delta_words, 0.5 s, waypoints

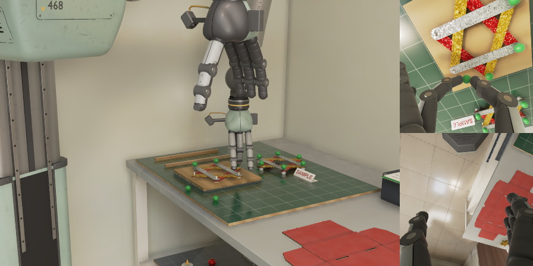R 45 128 796, 0 100 0, 59 0 81, 126, tips 0 -75 145, 23 74 147, 0 74 147, -23 74 147. L 111 412 1391, 1 100 1, -4 -1 100, 10, tips 0 15 145, 23 -97 134, 0 -13 147, -23 -91 137. Base. Camera 487, 0 24 97, 100 0 0

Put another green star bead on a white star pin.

R down 1 near 1 tipaway 0 L right 1 down 11 near 24 cw 4 close 10t500497499i500499500m500505498r500500500
